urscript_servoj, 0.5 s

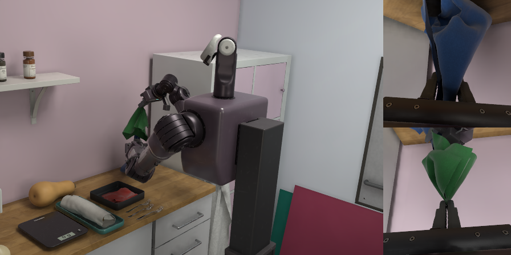R joints 37 -3 2 110 -33 -96 31, 641 -186 1256, 79 0 -62, 0 100 0, 2. L joints 45 -11 -49 46 -7 -12 27, 703 -219 1020, 70 -64 -31, 68 74 0, 32. Torso joints 832. Base. Camera -739 1156 1708, 60 -75 -27, -77 -64 6
servoj([0.6388, -0.0599, 0.0329, 1.9282, -0.5821, -1.6676, 0.5336]) # right
rq_move(250) # right
servoj([0.7873, -0.1903, -0.8546, 0.8046, -0.1208, -0.2065, 0.4764]) # left
rq_move(181) # left
set_torso([0.832])
set_base([0.000, 0.000, 0.0000])

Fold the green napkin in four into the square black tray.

servoj([0.6388, -0.0595, 0.0324, 1.9283, -0.5817, -1.6676, 0.5345]) # right
rq_move(248) # right
servoj([0.7856, -0.1904, -0.8583, 0.8025, -0.1144, -0.2006, 0.4711]) # left
rq_move(209) # left
set_base([0.000, 0.000, 0.0006])
